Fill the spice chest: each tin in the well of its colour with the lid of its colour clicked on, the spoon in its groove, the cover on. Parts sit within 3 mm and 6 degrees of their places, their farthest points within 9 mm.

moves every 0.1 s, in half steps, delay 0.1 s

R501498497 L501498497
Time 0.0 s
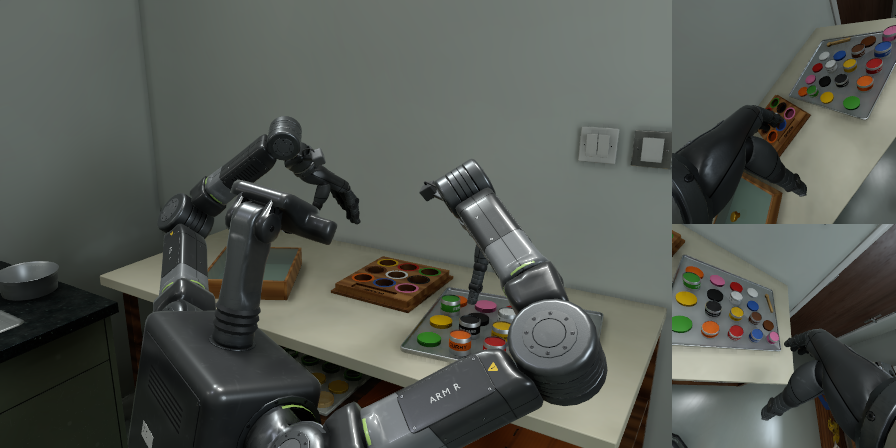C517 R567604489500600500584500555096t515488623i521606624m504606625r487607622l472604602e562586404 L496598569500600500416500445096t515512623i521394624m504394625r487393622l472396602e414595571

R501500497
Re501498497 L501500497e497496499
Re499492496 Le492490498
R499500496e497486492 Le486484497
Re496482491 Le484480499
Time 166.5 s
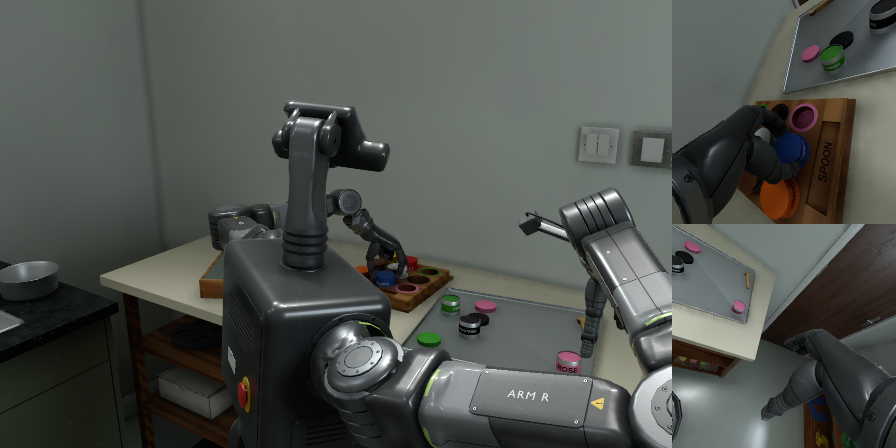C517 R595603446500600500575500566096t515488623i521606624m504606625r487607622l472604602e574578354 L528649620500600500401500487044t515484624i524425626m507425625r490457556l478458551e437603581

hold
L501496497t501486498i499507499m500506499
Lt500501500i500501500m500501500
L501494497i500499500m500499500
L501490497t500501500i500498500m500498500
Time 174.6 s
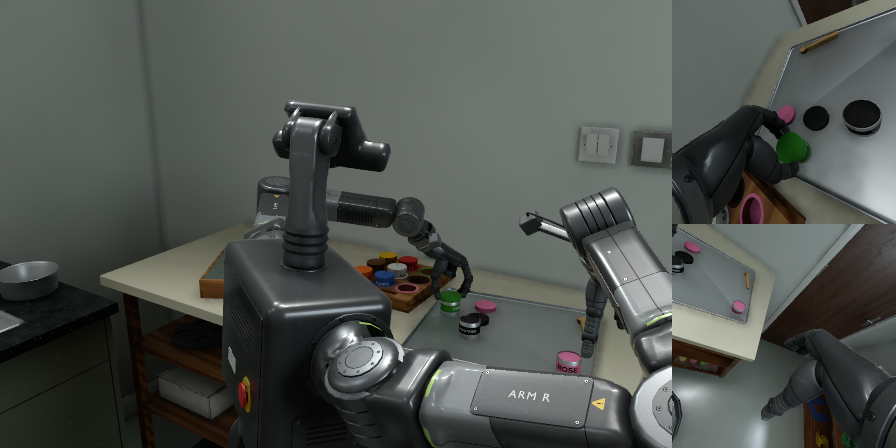C517 R595603446500600500575500566096t515488623i521606624m504606625r487607622l472604602e574578354 L564647585500600500404500471045t515484624i524423625m507424625r490458556l478458551e464589588

hold
L499500498
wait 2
Lt500494500i500503500m500503500
Lt500499500i500500501m500501500
Lt500501500i500499500m500499500
Lt500501500i500498500m500498500
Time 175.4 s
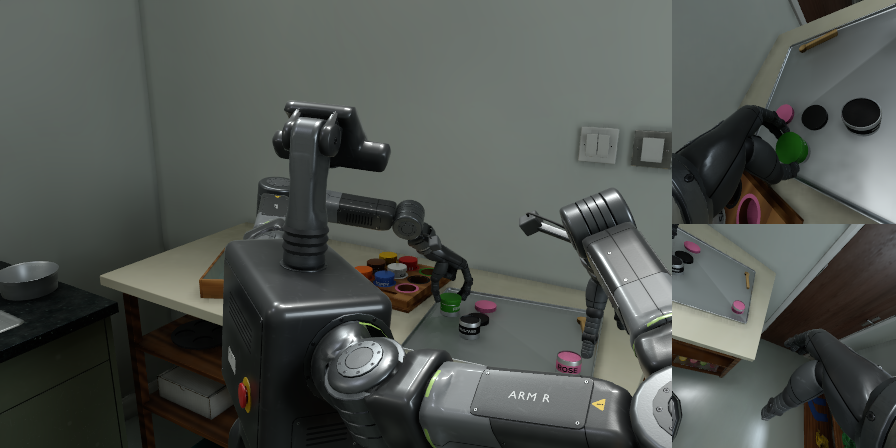C517 R595603446500600500575500566096t515488623i521606624m504606625r487607622l472604602e574578354 L565649585500600500404500471047t515485624i524422626m507423626r490458556l478458551e464589588

Lt500502500i500498500m500497500
Lt500503500i500497500m500497500
Lt500504500i500496500m500495500r500500503l501502502
Lr500501504l500501503
Lr500503505l501502506
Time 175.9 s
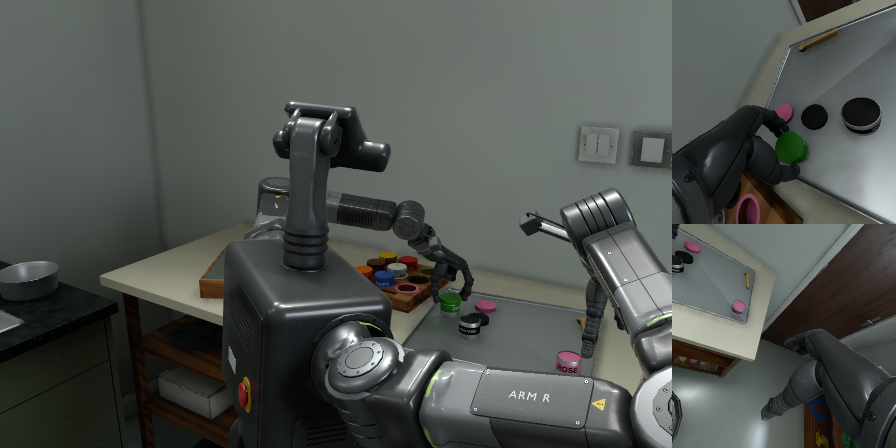C517 R595603446500600500575500566096t515488623i521606624m504606625r487607622l472604602e574578354 L564649585500600500404500471054t515488624i524418626m507419626r490458557l478458551e464590588

Lr500501506l500500504
L499490498l500500502
L498476496r500499503l500500502
L488464492498500505500r500500502
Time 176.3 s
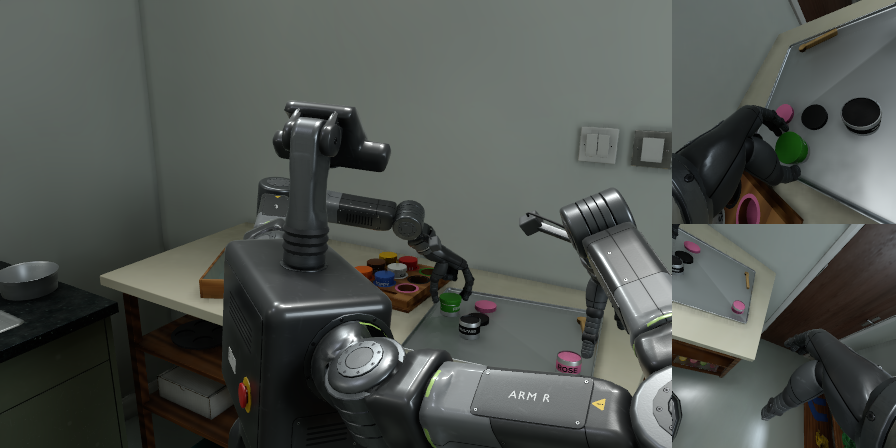C517 R595603446500600500575500566096t515488623i521606624m504606625r487607622l472604602e574578354 L564649585500600500404500471058t515490624i524417626m507417626r490460563l478460556e464589588

L470460486497500512500
L459468485494500518500r500500501l500500501
L461480486494500518500
L472494490497500512500
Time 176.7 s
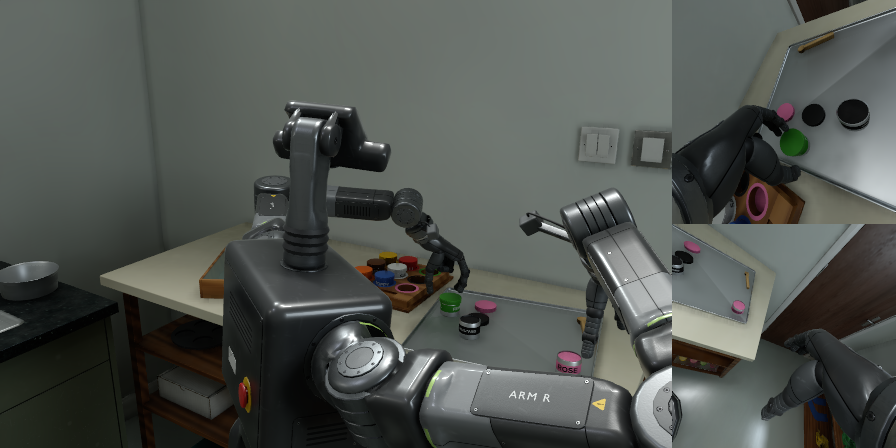C517 R595603446500600500575500566096t515488623i521606624m504606625r487607622l472604602e574578354 L560642583493600498404493471058t515490624i524417626m507417626r490460565l478460558e462589587

L487506495l501501501
L495516498
L499522498
L499522498
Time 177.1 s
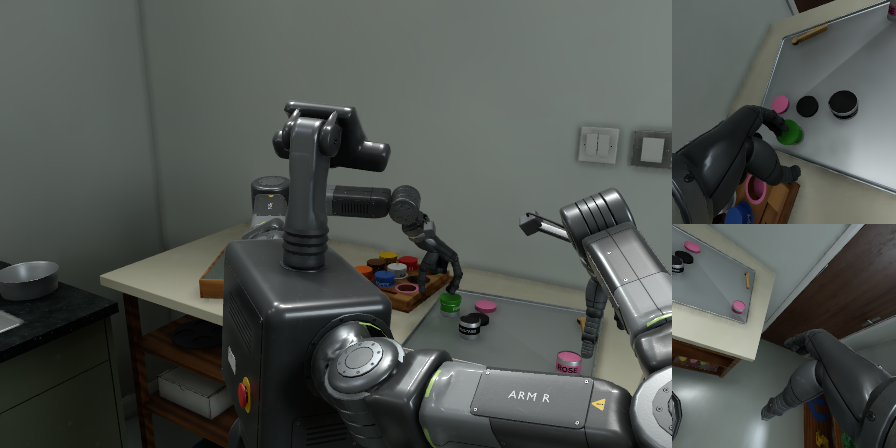C517 R595603446500600500575500566096t515488623i521606624m504606625r487607622l472604602e574578354 L556643582488599497405487471058t515490624i524417626m507417626r490460566l479461559e461589587

L499520498
L495524498i500499500
L495530498m500498500
L496532500i500498500
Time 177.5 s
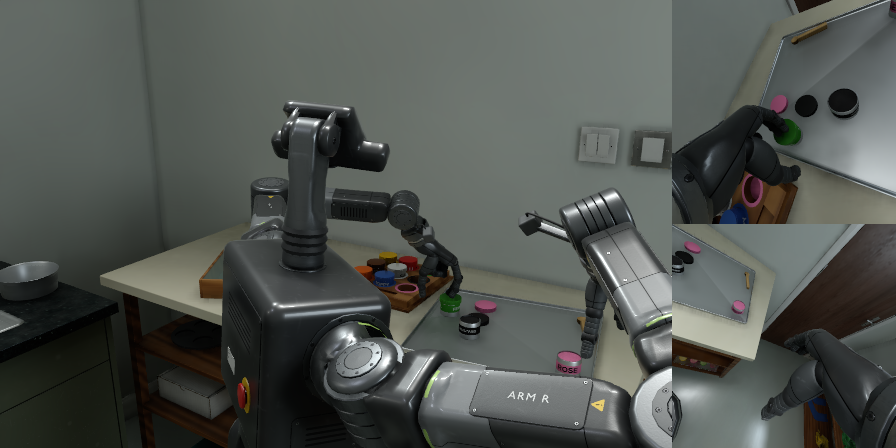C517 R595603446500600500575500566096t515488623i521606624m504606625r487607622l472604602e574578354 L556645581490599497405490471056t515490624i524418625m506418625r490460566l479461559e460590587

Lm500497501
L494524500i501497501
L496514500i501496501m500496501
L496502500m500496501
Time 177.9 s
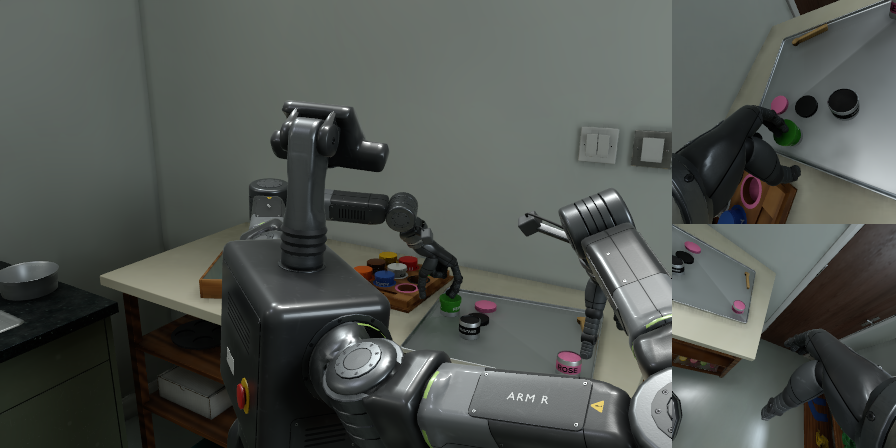C517 R595603445500600500575500566096t515488623i521606624m504606625r487607622l472604602e574578354 L556645581492600497405492471056t515490624i523419625m506419625r490460566l479461559e460590587

L498488501m500496501
L500476500i501497500
L502468499i500499500
L506474500500500500500i500501500m500502500
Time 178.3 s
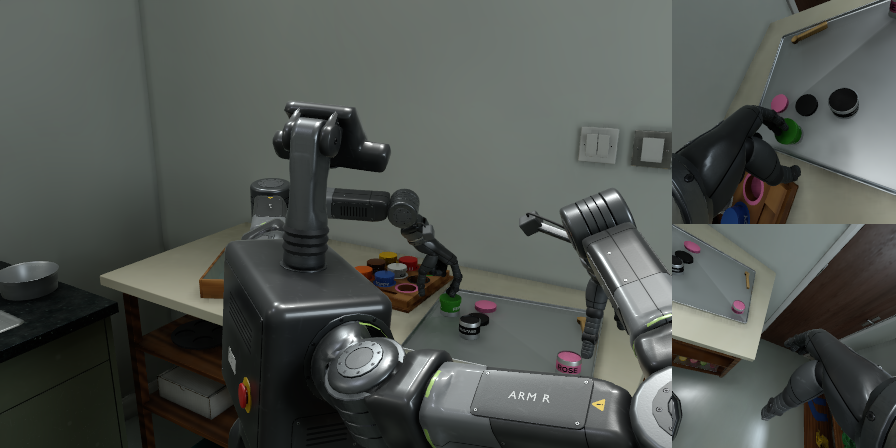C517 R595603446500600500575500566096t515488623i521606624m504606625r487607622l472604602e574578354 L556643582489599497405488471060t515490624i524415626m506414626r490460566l479461559e460590587

L514486503502500495500i500502500e508490499
L524494505504500490500e506490500
L532498508505500485500
L531500506503500486500
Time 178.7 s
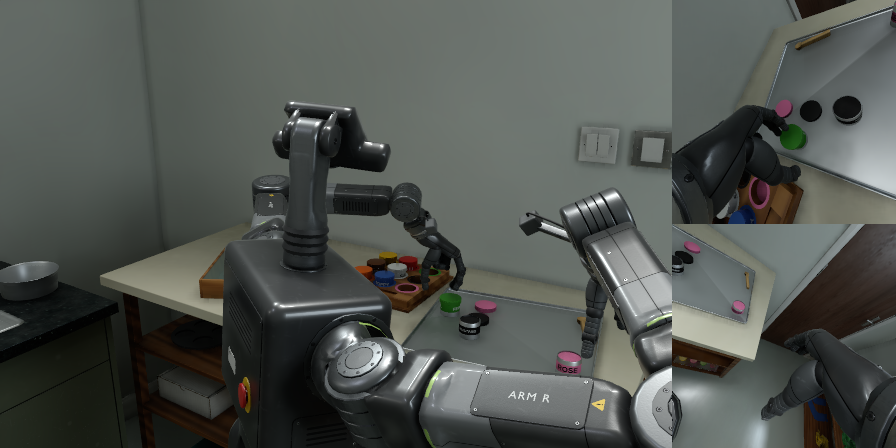C517 R595603446500600500575500566096t515488623i521606624m504606625r487607622l472604602e574578354 L559640582492600498405491471058t515490624i524416625m506416626r490460566l479461559e462588587

L522500506502500490500
L514498503503500492500
L507498501
hold
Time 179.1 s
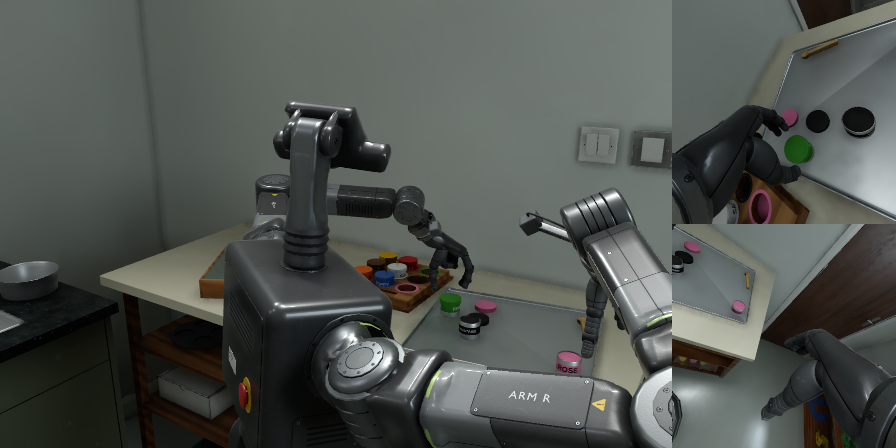C517 R595603446500600500575500566096t515488623i521606624m504606625r487607622l472604602e574578354 L564641584499600500404499471058t515490624i524416625m506416626r490460566l479461559e463588587

L500498500
hold
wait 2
L499508498
L499518498
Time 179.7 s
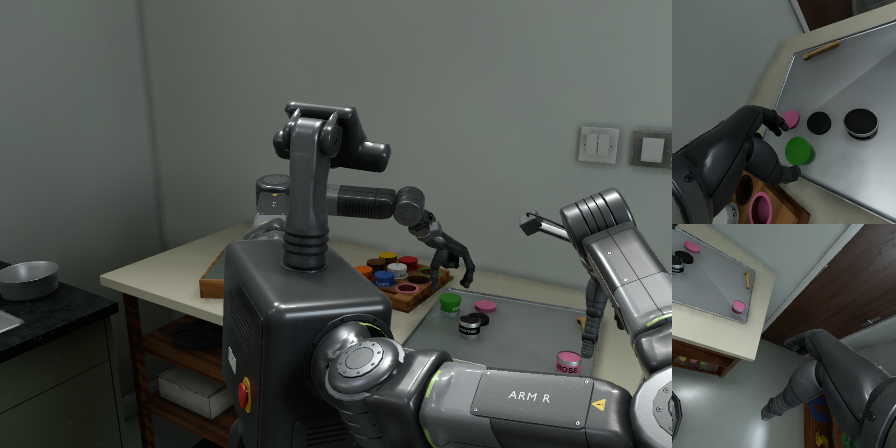C517 R595603446500600500575500566096t515488623i521606624m504606625r487607622l472604602e574578354 L564641584500600500404500471058t515490624i524416625m506416626r490460566l479461559e463588587

L499532498
L500536500
L499534498
L500520500t500497500i500503500m500503500
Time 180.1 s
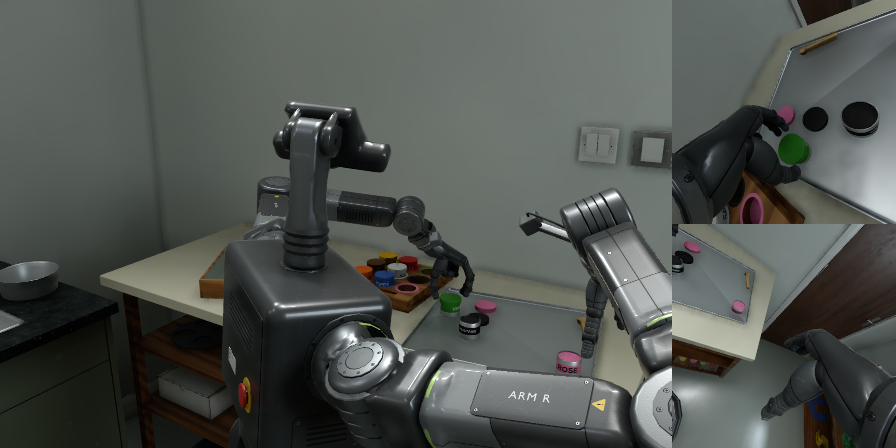C517 R595603446500600500575500566096t515488623i521606624m504606625r487607622l472604602e574578354 L564647584500600500404500471058t515490624i524416625m506416626r490460566l479461559e464589588

L499510498t500495500i500505500m500505500
L499504498m500505500
Lt500496500i500505500m500506500
Lt500496500i500505500m500506500
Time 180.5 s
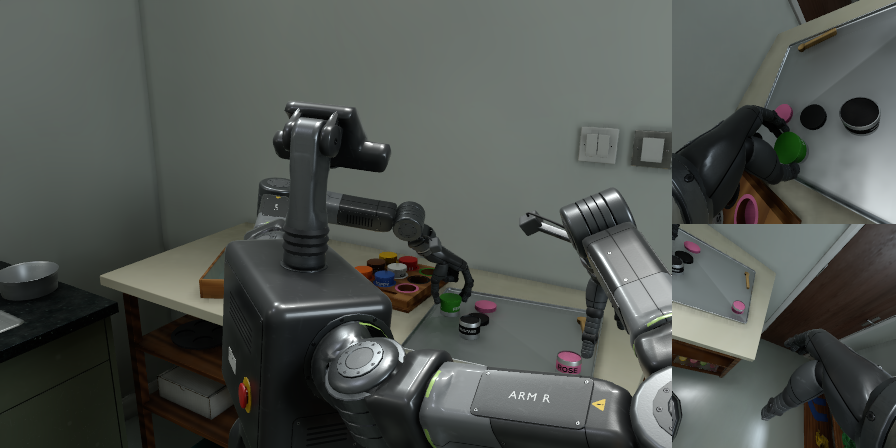C517 R595603446500600500575500566096t515488623i521606624m504606625r487607622l472604602e574578354 L565650584500600500404500471050t515486624i524421625m506421626r490460566l479461559e464590588

Lt500496500i500505500m500506500
Li499502500m500502499
Lt501487498i499505499m500505498r500500498l500500498
Lt502478496i499508499m500508497r500500497
Lt502477495i499509498m500509497l501500497
